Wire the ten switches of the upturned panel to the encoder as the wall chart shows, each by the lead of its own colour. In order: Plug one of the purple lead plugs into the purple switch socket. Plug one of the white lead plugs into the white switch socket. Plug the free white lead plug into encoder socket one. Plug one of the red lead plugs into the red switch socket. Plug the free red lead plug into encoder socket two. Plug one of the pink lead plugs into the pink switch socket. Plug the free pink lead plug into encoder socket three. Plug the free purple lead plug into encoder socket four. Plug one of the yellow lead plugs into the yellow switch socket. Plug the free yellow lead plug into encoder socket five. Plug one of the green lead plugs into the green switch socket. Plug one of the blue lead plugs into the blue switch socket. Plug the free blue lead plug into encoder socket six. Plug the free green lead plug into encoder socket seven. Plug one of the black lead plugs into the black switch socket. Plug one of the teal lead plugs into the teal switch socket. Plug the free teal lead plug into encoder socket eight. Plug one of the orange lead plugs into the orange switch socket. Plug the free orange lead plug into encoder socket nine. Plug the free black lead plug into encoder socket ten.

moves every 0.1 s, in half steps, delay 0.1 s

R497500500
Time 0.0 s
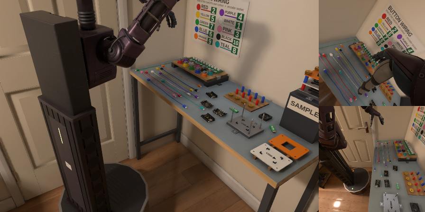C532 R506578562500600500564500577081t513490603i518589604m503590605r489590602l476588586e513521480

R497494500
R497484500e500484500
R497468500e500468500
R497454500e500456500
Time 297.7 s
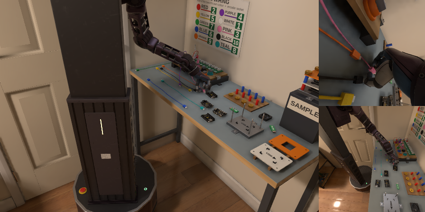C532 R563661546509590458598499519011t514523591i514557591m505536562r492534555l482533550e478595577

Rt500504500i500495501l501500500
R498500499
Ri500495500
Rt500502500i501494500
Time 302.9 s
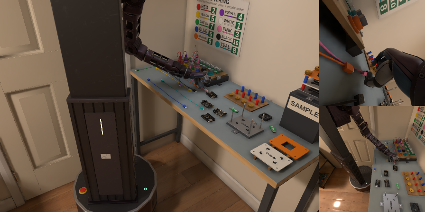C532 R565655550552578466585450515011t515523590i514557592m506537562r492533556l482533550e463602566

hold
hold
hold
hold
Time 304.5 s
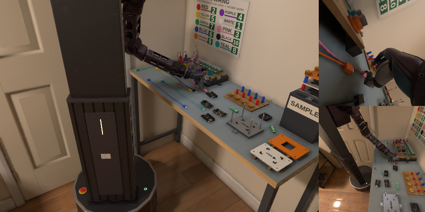C532 R566655549552578466585450515011t515523590i514557592m506537562r492533556l482533550e463602566

hold
hold
hold
hold
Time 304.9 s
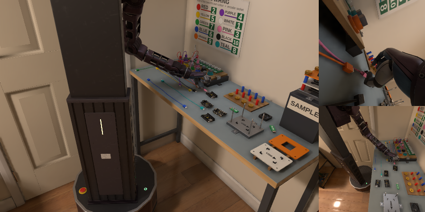C532 R566655549552578466585450515011t515523590i514557592m506537562r492533556l482533550e463602566

hold
hold
hold
hold
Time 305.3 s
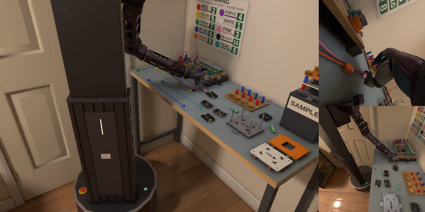C532 R566655549552578466585450515011t515523590i514557592m506537562r492533556l482533550e463602566

hold
hold
hold
hold
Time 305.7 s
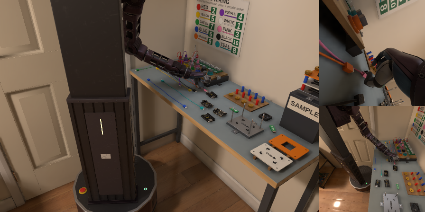C532 R566655549552578466585450515011t515523590i514557592m506537562r492533556l482533550e463602566

hold
hold
hold
hold
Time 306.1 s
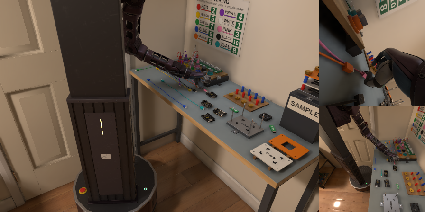C532 R566655549552578466585450515011t515523590i514557592m506537562r492533556l482533550e463602566

hold
hold
hold
hold
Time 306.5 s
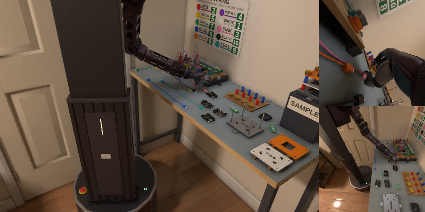C532 R566655549552578466585450515011t515523590i514557592m506537562r492533556l482533550e463602566

hold
hold
hold
hold
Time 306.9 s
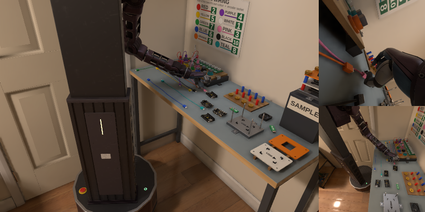C532 R566655549552578466585450515011t515523590i514557592m506537562r492533556l482533550e463602566

hold
hold
hold
hold
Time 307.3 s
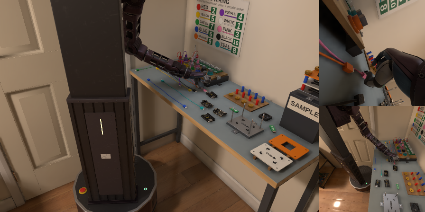C532 R566655549552578466585450515011t515523590i514557592m506537562r492533556l482533550e463602566

hold
hold
hold
hold
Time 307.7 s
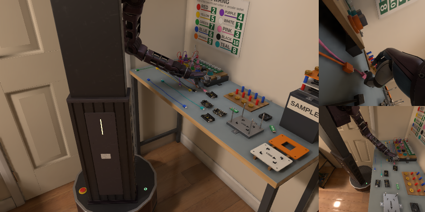C532 R566655549552578466585450515011t515523590i514557592m506537562r492533556l482533550e463602566

hold
hold
hold
hold
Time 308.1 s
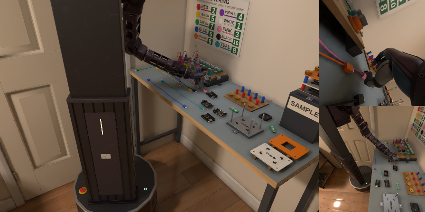C532 R566655549552578466585450515011t515523590i514557592m506537562r492533556l482533550e463602566

hold
hold
hold
hold
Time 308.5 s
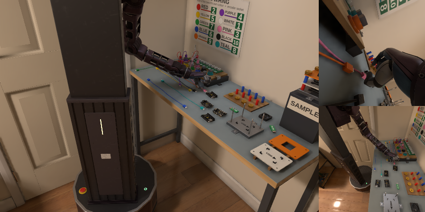C532 R566655549552578466585450515011t515523590i514557592m506537562r492533556l482533550e464602566

hold
hold
hold
hold
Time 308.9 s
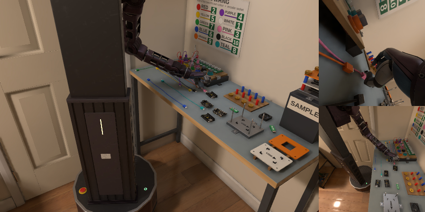C532 R566655549552578466585450515011t515523590i514557592m506537562r492533556l482533550e464602566

hold
R497496500
R500486500498494503500
R502476497496488509500
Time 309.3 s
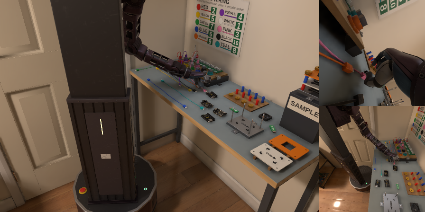C532 R565654550552578466585450515011t515523590i514557592m506537562r492533556l482533550e463602566

R507480493495478518500e496516468
R512488494493472527500e510518465
R508494499487478535500e527500507
R503492502481488538500e543476557
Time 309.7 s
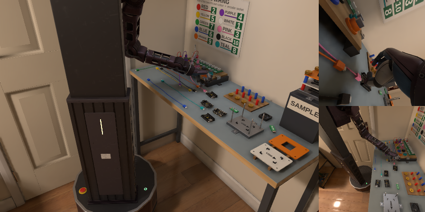C532 R567651549545584469588464530011t515523590i514556592m506537562r492533556l482533550e463604561

R495490504468498531500e544454590
R492490501459500523500e542444593
R490500497457500516500e538446578
R492514494463500511500e535458554
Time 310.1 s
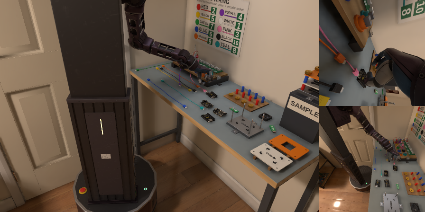C532 R566650548529582451592490538011t515523590i514556592m506537562r492533556l482533550e471597575

R495524497475500507500e526478526
R498528499
R497520500
hold
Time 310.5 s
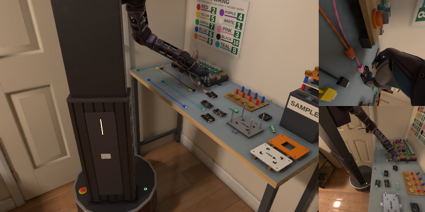C532 R565655547525575439592500539011t515523590i514556592m506537562r492533556l482533550e476592582

hold
R498498499
hold
R500508497
R500522497
R500530497
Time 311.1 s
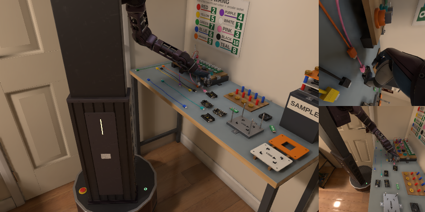C532 R565656547525576440592500538011t515523590i514556592m506537562r492533556l482533550e476592581

R498526499
R497518500
R497510500
R498504499
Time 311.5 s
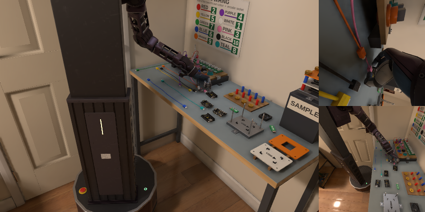C532 R565661547525576440592500538011t515523590i514556592m506537562r492533556l482533550e478594579

R498502499
hold
Rt500502499i501496498
Rt501508497i502490496m500500498r500500498l501500498
Rt501514494i503484492m500500497
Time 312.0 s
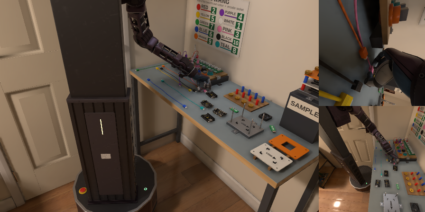C532 R565662547525576440592500538011t514523590i514556591m506537562r492533556l482533550e478594579

Rt502516493i503485492r500500497
Rt501513495i502489495m500500497l501500498
Rt501508497i501493498r500500498
Rt500504498i501495499m500500497r500500498l500500498
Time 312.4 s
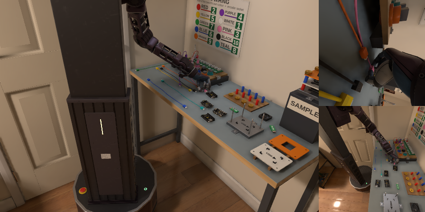C532 R565662547525576440592500538003t515528589i515550589m506537559r492533553l483533548e478594579

Rr500500498l500500498
Rt500505497i501493497m500500497r500500498
Rt501507497i501492497r500500498l500500498
Rm500500498r500500498
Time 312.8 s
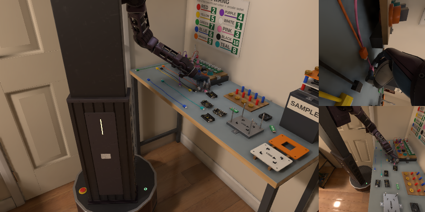C532 R565662547525576440592500538003t515528589i515550590m506537556r492533551l482533546e478594579

hold
Rt501504499i501496499
Rt500500499i500500499m500500501r500500501l500500501
Rt500498500i500502500
Rt499495500i499505500
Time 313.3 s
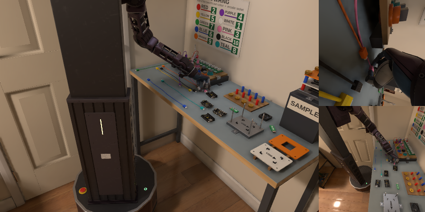C532 R565662547525576440592500538004t515527589i515550591m506537554r492533549l482533545e478594579

Rt500496500
Rt500497500
hold
hold
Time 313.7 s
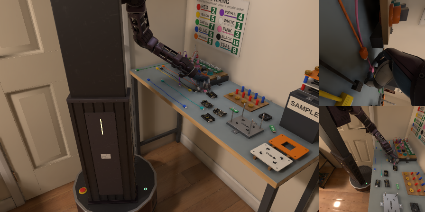C532 R565662547525576440592500538010t514523589i515554591m506537555r492533550l482533545e478594579

R498494499i500501500
R498488499t500501500
R498480499i500501500m500500502r500500501l500500501
R497476500t500500501i500501501m500500504r500500503
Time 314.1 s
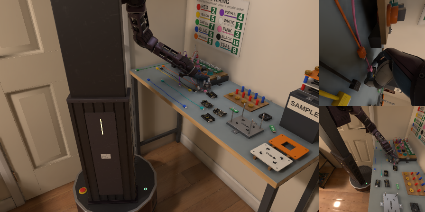C532 R565660547525576440592500538010t514523589i515555591m506537555r492533550l482533545e477594579

R497476500m500500505l500500501
R498476499i500501501m500500505l500500501
R500482500r500500502l500500501
Rl500500501
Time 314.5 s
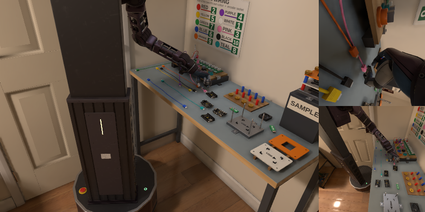C532 R565656547525576440592500538011t514523590i515556592m506537561r492533553l482533547e476593580

Rl501500501
Rr500501501l501500501
Rl500500501
R497500500m500500501r500501501l500500502
R492504511500502500500
R487508522
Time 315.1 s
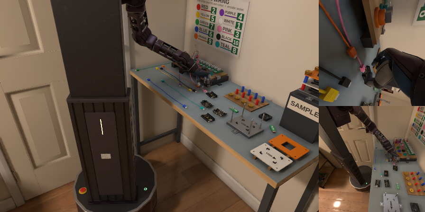C532 R565655547525576440592500538011t514523590i515556592m506537562r492534555l482533548e476592581

R487512525l500500501
R489516522
R495518511
R498520503
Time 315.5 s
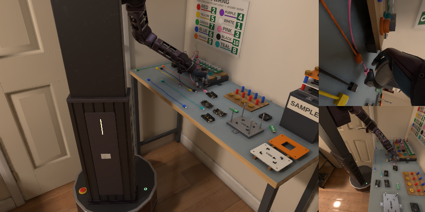C532 R563658552525575439593500538011t514523590i515556592m506537563r492534555l482533550e476590584

R500518493499500502500i500501500
R505512486
R508506481
R507502480
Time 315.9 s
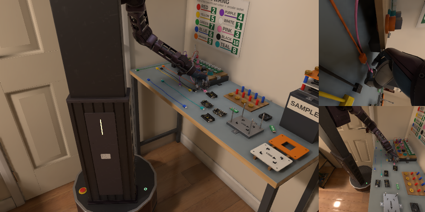C532 R564660550525576439593499537011t514523590i514556592m506537563r492534555l482533550e477591582

R503502485
R500502493
R498504499
hold
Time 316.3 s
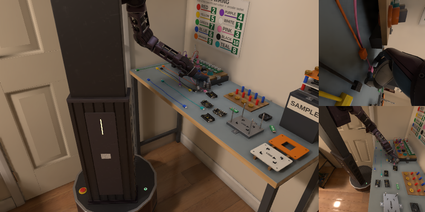C532 R565661547524575439593500537011t514523590i514557592m506537563r492534555l482533550e478593580

hold
R498500499t500505500i500495500
hold
Ri501495500
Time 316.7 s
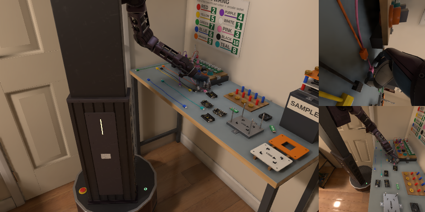C532 R565662548524575439593500537008t514525590i514555592m506537563r492534555l482533550e478593580

Ri501495500
Ri500495500
Rt500501500i500495500
Rt501501498i501497498
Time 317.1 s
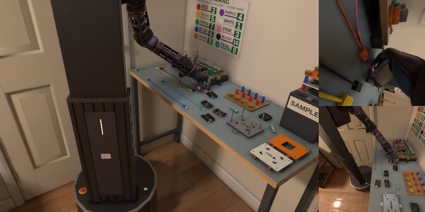C532 R565662547525575439593500537004t514527591i515551592m506537563r492534555l482533550e478593580

Rt502508495i502491494m500500497r500500498l500501498
Rt502515491i503486490l501500498
Rt501514493i502487492r500500497
Rt501513494i502488494m500500497l501500498
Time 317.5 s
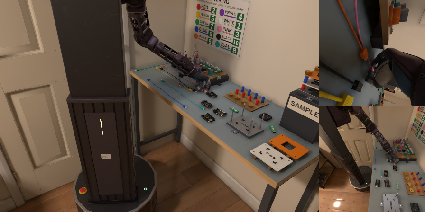C532 R565662547524575439593500537003t515528589i516549591m506537560r492534554l482533548e478593580

Rt502514493i502486492r500500498
Rt502516492i501485491m500500497r500500498l500500498
Rt502517491i502484490m500500497r500500498l500500498
Rr500500498
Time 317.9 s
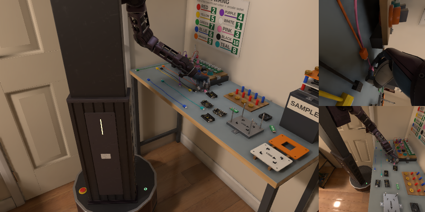C532 R565662547524575439593500537002t515528590i515549591m506537557r492534551l483533546e478593580

Rm500500498r500500498l500500498
Rm500500498r500500498
R500486500501500498500
R500466503505500496500
R504442508511500491500t502514492i503486491m500501499r499501499l500501499e477492511
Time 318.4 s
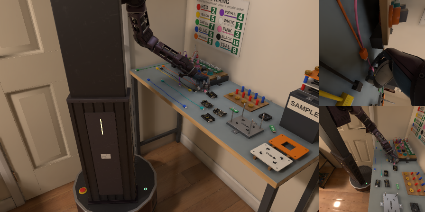C532 R565661547525575439593500537002t515528590i515549591m506537554r492534549l482533544e478593580

R506426516520502485500t501509496i502491495m500501499e474488516
R512416528531502478500t501507497i502493496e476486517
R517412539540500472500t501508496i501491495r500501499l500501499e477486515
R521418547545496468500t501510495i501490494e481490509
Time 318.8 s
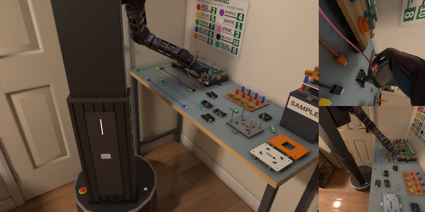C532 R567648551531580449592486536002t515528590i516549591m506538553r491534548l482534543e473591583

R522426552546492469500t502512494i502488493r500501499e484498501
R520438551547488472500t502514493i503487492r500501500e489504495
R519446553547484475500t502515491i503485490e497508490
R517454552545480478500t502517490i504484489r500501500e505510489
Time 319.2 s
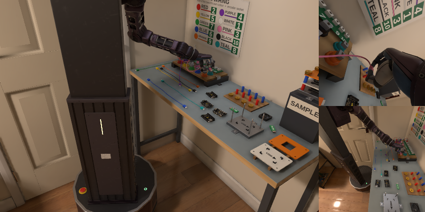C532 R572633562550584478585457531002t515528590i515549591m506538553r492535547l482535543e469590584

R516458550545474481500e516508492
R513464548545470485500t502518490i503483489e530502499
R511468547543466491500e538502498
R509474550540464499500e541508490
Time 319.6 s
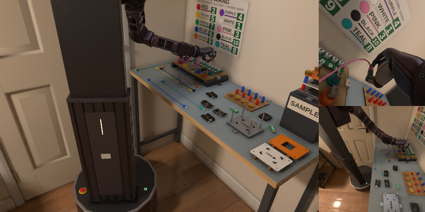C532 R576624574561578513573438527002t515528590i515549591m506538553r492536547l482535542e472591583

R506482551538460505500e544512482
R502490556536458515500e547514479
R502496560530458524500e546516474
R500504566522460531500e547508479
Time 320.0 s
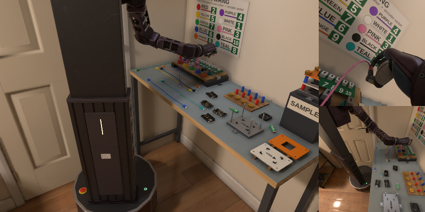C532 R577620586551571548568432528002t514529590i516549592m506538553r492536547l482535542e480592581

R496514568518464537500e550498489
R495524573512468542500e552488500
R492530577506472546500
R491536579501476550500e546490494
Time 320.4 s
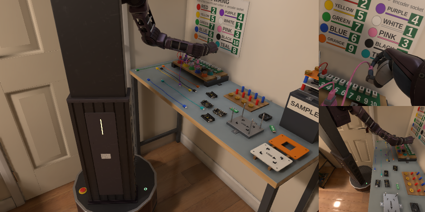C532 R576623601518572567575446538002t514529590i516549592m506538553r492536547l482535542e490592578

R489540581500480552500e545492488
R489544578499486550500e549486493
R489546571495490548500
R491542562494494543500
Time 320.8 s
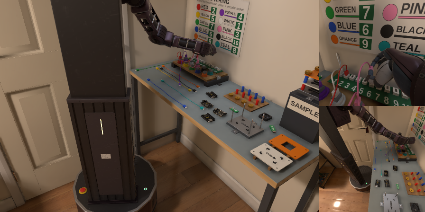C532 R573631617482571568583473549002t514529590i516549592m506538553r492536547l482535542e499590577

R490536552496496534500
R489530539498498523500
R489526529498500513500
R491516516498500506500
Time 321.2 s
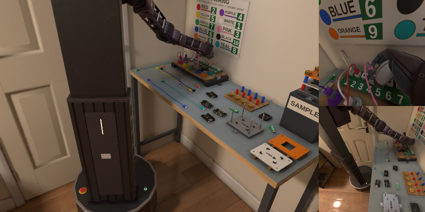C532 R571639628462565565585496553002t514529590i516549592m506538553r492536547l482535542e508586575

R495506507t503517490
Rt502512494i502486492
R498498499t502508496i501491494m500500499r500500499l500501500
hold
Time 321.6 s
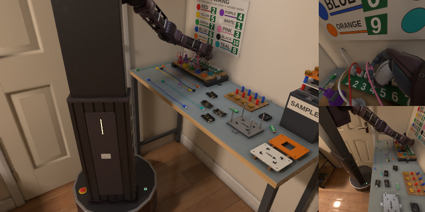C532 R570641630460565565585499553002t514529590i516549592m506538553r492536547l482535542e510586575

R497500500500502500500i501491495
R496504502498504503500
R494506505494506505500
R490504510495506504500
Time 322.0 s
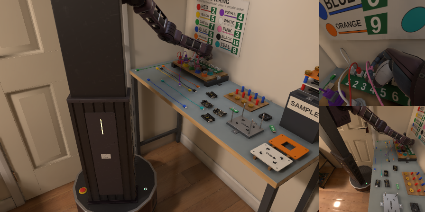C532 R570642630460565565585500552003t515528591i515549592m506538552r492536546l481536542e510586575

R488500514496506502500
R487498511
R490500507
hold
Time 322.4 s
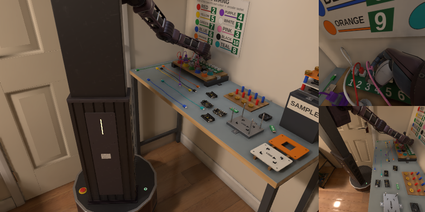C532 R568642633461566564587503549003t515528591i515549592m506538552r492536546l481536542e507586577

hold
hold
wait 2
R497496498
hold
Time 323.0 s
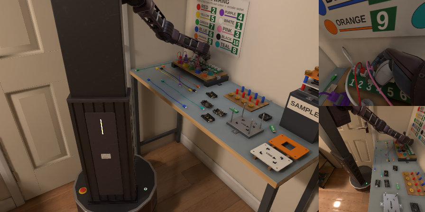C532 R567643633461566564587503549003t515528591i515549592m506538552r492536546l481536542e507586577

hold
hold
R499498502505494496500
R499498502509492491500
